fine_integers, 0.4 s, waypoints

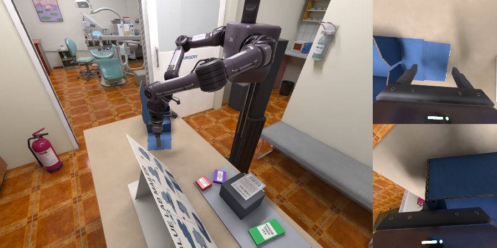R 538 -117 22, 51 0 -86, 0 100 0, 9. L 524 206 50, 0 -6 -100, 1 100 -6, 90. Base. Camera 479 922 635, -12 -81 -57, -99 13 2
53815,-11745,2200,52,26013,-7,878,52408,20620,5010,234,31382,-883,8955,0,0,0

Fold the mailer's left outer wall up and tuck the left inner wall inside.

53969,-11793,1443,101,25839,-17,34,52643,20584,4275,164,31388,-880,8955,-2,-5,0
